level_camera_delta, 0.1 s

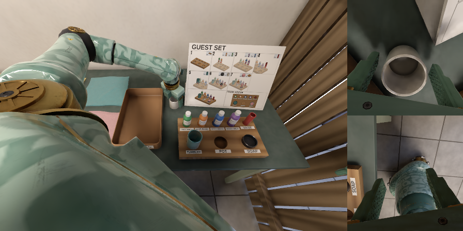R 448 344 34, -1 100 -2, 34 -1 -94, 59. L 6 496 446, 11 99 11, 71 0 -70, 73. Base. Head 42 55. Camera 1353, 0 82 58, 100 0 0

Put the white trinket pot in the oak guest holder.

R500500500 L500500500500500500496 B500500500
